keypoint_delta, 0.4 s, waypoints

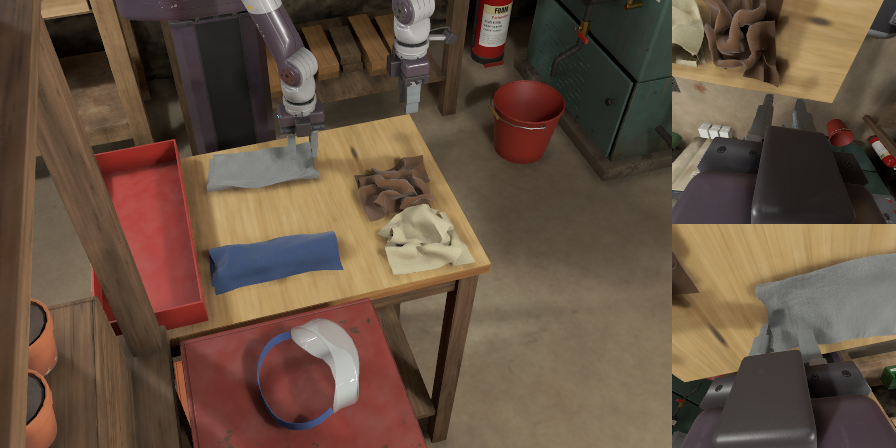R -102 1036 1175, -1 100 1, -99 -1 -17, 36. L 128 917 1190, 0 100 -3, -24 3 97, 31. Base. Camera 1874, -2 74 68, 100 3 0

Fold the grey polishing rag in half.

R494506498 L500500500500500500500500500 B500499500
